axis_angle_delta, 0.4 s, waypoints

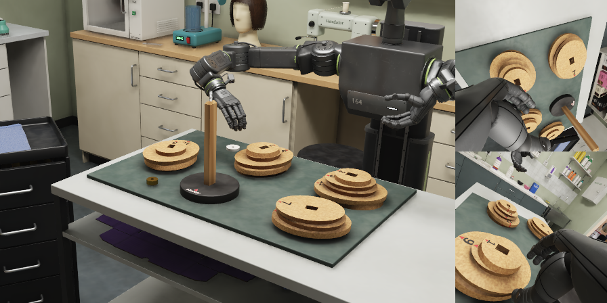R 471 -278 988, -3 32 -95, 43 86 28, 46, tips 13 10 104, 18 69 105, 3 68 105, -10 69 102, -23 71 91. L 477 176 1131, 50 -87 0, 0 0 100, 45, tips 12 -10 105, 18 -68 105, 3 -68 105, -10 -69 102, -23 -70 91. Base. Camera 1923 733 1591, -76 -54 -36, -59 81 2

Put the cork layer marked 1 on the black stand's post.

right position: 1.4 6.9 2.3; rotation: -0.62 -0.14 0.77 23.1; gripper: 4.6; thumb: 0.0 -0.1 0.0; index: 0.0 0.1 0.0; middle: 0.0 0.0 0.0; ring: 0.0 0.0 0.0; little: 0.0 0.1 0.0
left position: 0.0 0.0 0.0; rotation: -0.95 -0.13 -0.27 0.1; gripper: 4.5; thumb: 0.0 0.0 0.0; index: 0.0 0.0 0.0; middle: 0.0 0.0 0.0; ring: 0.0 0.0 0.0; little: 0.0 0.0 0.0
base: 0.0 0.0 0.0
